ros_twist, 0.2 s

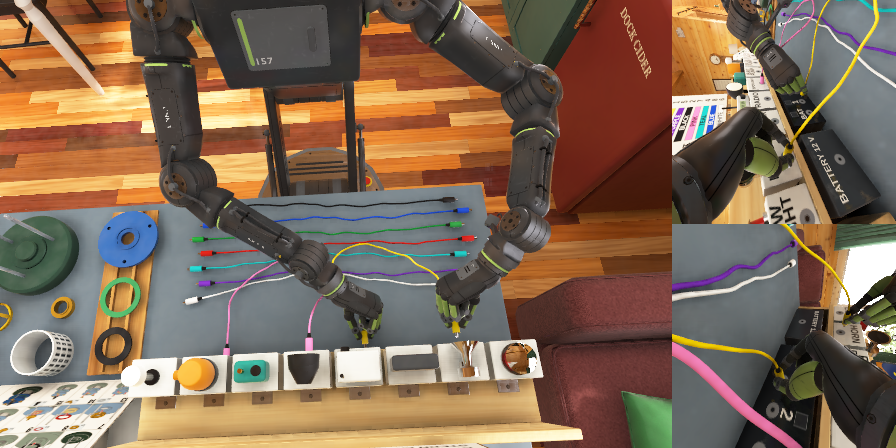R 590 122 44, 72 0 -70, -1 100 -1, 2, tips 14 34 125, 16 58 126, 7 44 64, -10 42 57, -22 41 52. L 590 294 154, 71 0 -70, 1 100 0, 2, tips 13 -34 124, 16 -58 126, 7 -44 65, -10 -42 59, -21 -41 53. Base. Camera 706 96 988, -37 -2 -93, 5 100 -4

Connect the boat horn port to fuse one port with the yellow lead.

right_twist: {linear: {x: 0.000, y: 0.000, z: -0.002}, angular: {x: 0.00, y: 0.00, z: 0.00}}
right_gripper: {position: 0.000}
right_thumb: {thumb_x: 0.000, thumb_y: 0.000, thumb_z: 0.000}
right_index: {index_x: 0.000, index_y: 0.000, index_z: 0.000}
right_middle: {middle_x: 0.000, middle_y: 0.001, middle_z: 0.005}
right_ring: {ring_x: 0.000, ring_y: 0.000, ring_z: 0.000}
right_little: {little_x: 0.000, little_y: 0.000, little_z: 0.000}
left_twist: {linear: {x: 0.000, y: 0.000, z: 0.000}, angular: {x: 0.00, y: 0.00, z: 0.00}}
left_gripper: {position: 0.000}
left_thumb: {thumb_x: 0.000, thumb_y: 0.000, thumb_z: 0.000}
left_index: {index_x: 0.000, index_y: 0.000, index_z: 0.000}
left_middle: {middle_x: 0.000, middle_y: 0.000, middle_z: 0.000}
left_ring: {ring_x: 0.000, ring_y: 0.000, ring_z: 0.000}
left_little: {little_x: 0.000, little_y: 0.000, little_z: 0.000}
cmd_vel: {linear: {x: 0.000, y: 0.000}, angular: {z: 0.00}}
